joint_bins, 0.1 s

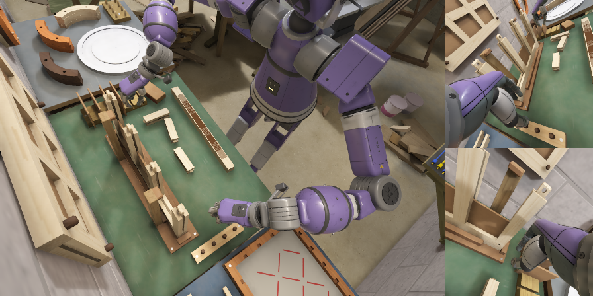R joints 73 83 -86 128 23 -58 85, 406 -339 152, 7 -3 -100, 96 -27 7, 9, tips 15 30 124, 16 64 126, 6 44 74, -10 40 66. L joints 53 57 -40 106 82 -64 -27, 454 204 183, 0 0 -100, -50 86 0, 46, tips 15 -16 125, 23 -77 126, 7 -77 125, -10 -40 66. Torso joints 496. Base. Camera 689 253 927, -45 -26 -85, -70 70 15

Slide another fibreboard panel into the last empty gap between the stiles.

126 138 129 118 133 149 119 23 128 128 128 128 128 128 128 128 128 128 128 128 128 128 128 128 128 128 128 123 128 128 128 128 128 128 128 128 128 128 128 128 128 128 128 128
